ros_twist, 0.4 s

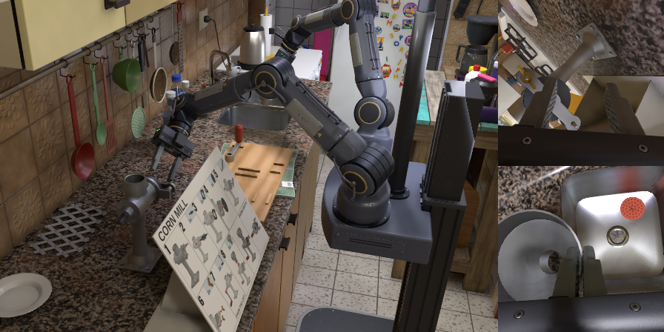R 477 -525 209, 50 7 -86, 1 -100 -8, 4. L 605 255 154, 2 85 -53, -69 -37 -62, 48. Base. Camera 68 1459 853, 21 -86 -46, -97 -25 3

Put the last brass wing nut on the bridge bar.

right_twist: {linear: {x: 0.000, y: 0.000, z: 0.000}, angular: {x: 0.00, y: 0.00, z: 0.00}}
right_gripper: {position: 0.000}
left_twist: {linear: {x: -0.081, y: -0.061, z: -0.032}, angular: {x: -0.77, y: -1.06, z: 0.90}}
left_gripper: {position: 0.048}
cmd_vel: {linear: {x: 0.000, y: 0.000}, angular: {z: 0.000}}
